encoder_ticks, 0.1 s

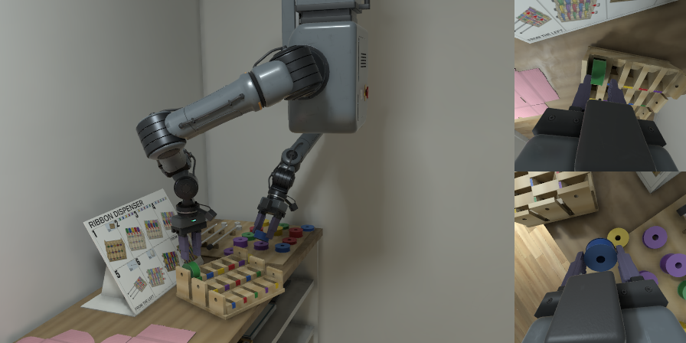R joints 7 70 -66 116 -16 -17 37, 270 -230 111, 25 46 -85, 87 -49 0, 57. L joints 67 21 -103 90 -68 -21 129, 403 79 138, -1 -1 -100, -47 -88 1, 34. Torso joints 760. Base. Camera -230 1409 677, 29 -94 -20, -96 -29 -3
2133,2848,1293,3370,1865,1851,2470,57,2808,2287,877,3073,1276,1809,3517,34,760,0,0,2048

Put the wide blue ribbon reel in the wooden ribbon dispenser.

2113,2838,1298,3341,1943,1955,2435,47,2811,2268,900,3083,1279,1847,3536,44,761,0,0,2048
